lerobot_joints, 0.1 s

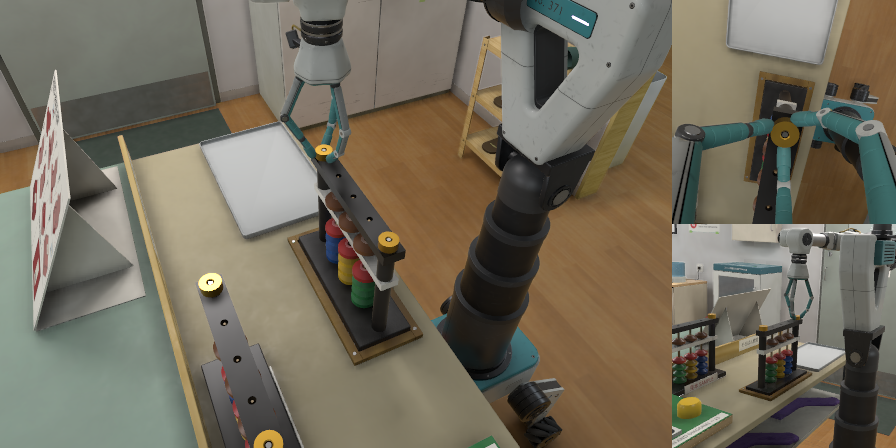R joints 98 59 -92 131 -85 91 92, 333 -168 240, 0 1 -100, -94 33 0, 25, tips 0 -18 199, 21 3 199, -15 8 199. Torso joints 380. Base. Camera 607 465 765, -30 -63 -71, -91 42 0
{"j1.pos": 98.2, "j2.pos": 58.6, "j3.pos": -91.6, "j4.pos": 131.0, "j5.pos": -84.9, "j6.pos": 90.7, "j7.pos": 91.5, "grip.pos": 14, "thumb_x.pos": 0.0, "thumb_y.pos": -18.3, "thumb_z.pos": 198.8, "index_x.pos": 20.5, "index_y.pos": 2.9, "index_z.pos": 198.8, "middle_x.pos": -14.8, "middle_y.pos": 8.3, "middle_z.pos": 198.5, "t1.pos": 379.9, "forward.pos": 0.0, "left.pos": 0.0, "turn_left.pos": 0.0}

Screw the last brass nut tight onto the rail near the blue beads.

{"j1.pos": 98.2, "j2.pos": 58.7, "j3.pos": -91.6, "j4.pos": 131.1, "j5.pos": -84.8, "j6.pos": 90.8, "j7.pos": 91.8, "grip.pos": 15, "thumb_x.pos": 0.0, "thumb_y.pos": -19.3, "thumb_z.pos": 198.8, "index_x.pos": 21.5, "index_y.pos": 4.9, "index_z.pos": 198.8, "middle_x.pos": -16.8, "middle_y.pos": 9.3, "middle_z.pos": 198.5, "t1.pos": 379.9, "forward.pos": 0.0, "left.pos": 0.1, "turn_left.pos": 0.0}
